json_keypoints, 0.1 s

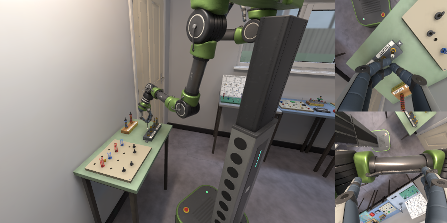R 250 -232 1642, 0 0 -100, 100 0 0, 126, tips 0 -75 146, 12 74 147, -12 74 147. L 507 259 981, -3 -10 -99, 24 97 -10, 0, tips 0 6 146, 12 -8 147, -12 -4 146. Base. Camera -365 775 1537, 70 -57 -43, -63 -78 2
{"right": {"points": [249.9, -232.4, 1761.8, 176.6, -232.4, 1642.0, 322.7, -232.4, 1641.7], "thumb": [0.0, -74.8, 145.6], "index": [11.5, 73.6, 146.7], "middle": [-11.5, 73.6, 146.7]}, "left": {"points": [510.5, 270.4, 1100.1, 509.1, 268.3, 979.7, 504.3, 249.0, 981.8], "thumb": [0.0, 5.9, 145.7], "index": [11.5, -8.1, 146.8], "middle": [-11.5, -4.4, 146.4]}, "base": [0.0, 0.0, 0.000]}

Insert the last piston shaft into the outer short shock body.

{"right": {"points": [249.6, -231.9, 1761.9, 176.4, -231.9, 1642.0, 322.5, -232.0, 1641.8]}, "left": {"points": [511.5, 266.3, 1097.8, 510.1, 263.5, 977.4, 505.3, 244.2, 979.5], "thumb": [0.0, 3.7, 145.0], "index": [11.5, -5.8, 146.0], "middle": [-11.5, -2.9, 145.8]}, "base": [0.1, -0.1, 0.000]}
